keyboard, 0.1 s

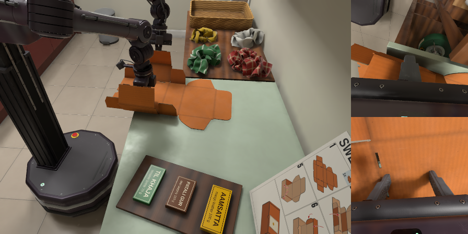R -111 626 780, 0 100 0, 18 0 98, 75. L -72 578 1002, -6 94 -34, 99 10 10, 0. Base. Camera 641, 1 68 74, 100 -1 0

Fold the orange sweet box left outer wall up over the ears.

L> a3 r2 s16 i1
